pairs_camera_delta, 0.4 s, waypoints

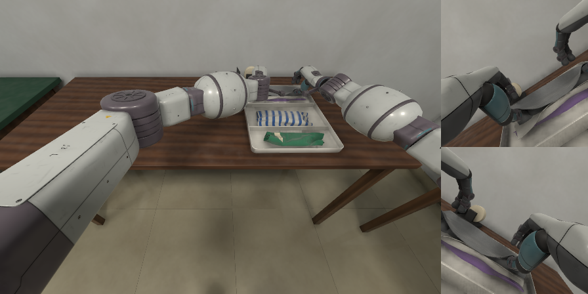R 390 -313 868, -7 9 99, -8 -99 9, 32, tips 21 32 153, 30 84 154, 6 84 154. L 187 -312 865, 6 10 99, -9 99 -10, 31, tips 21 -32 153, 30 -83 154, 6 -83 154. Base. Head 0 49. Camera 1321, 0 -66 -75

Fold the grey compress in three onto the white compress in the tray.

R: position x=+0 y=+5 z=-12 grip=+5 thumb thumb_x=+0 thumb_y=-3 thumb_z=+0 index index_x=+0 index_y=+2 index_z=+0 middle middle_x=+0 middle_y=+2 middle_z=+0 | L: position x=+0 y=+5 z=-12 grip=+6 thumb thumb_x=+1 thumb_y=+2 thumb_z=+0 index index_x=+0 index_y=-4 index_z=+0 middle middle_x=+0 middle_y=-3 middle_z=+0 | base forward=+0 left=+0 turn_left=+0.0 | head pan=+0.1 tilt=-0.1
